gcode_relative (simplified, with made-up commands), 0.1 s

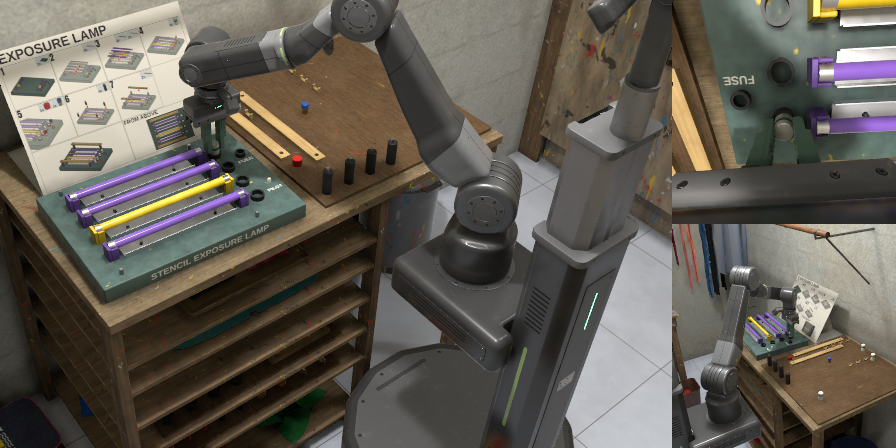R 567 295 69, 0 0 -100, 0 100 0, 20. Base. Camera -714 1057 1135, 57 -50 -65, -62 -78 5

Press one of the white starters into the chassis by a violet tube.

G91 G1 X0.0 Y0.0 Z0.0 A0.0 B0.0 C0.0 S29.5
